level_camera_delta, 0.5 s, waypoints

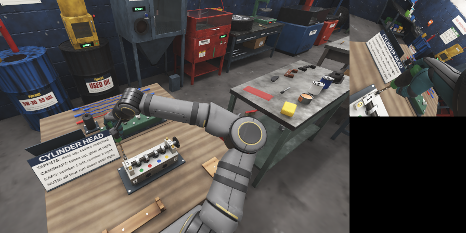R -222 460 448, -5 100 6, -82 -7 57, 41, tips 12 13 104, 20 65 105, 5 67 105. Base. Camera 753, 0 65 76, 100 0 0

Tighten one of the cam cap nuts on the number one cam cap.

R500496500499484499500t500500500i500500500m500500500 B500500500
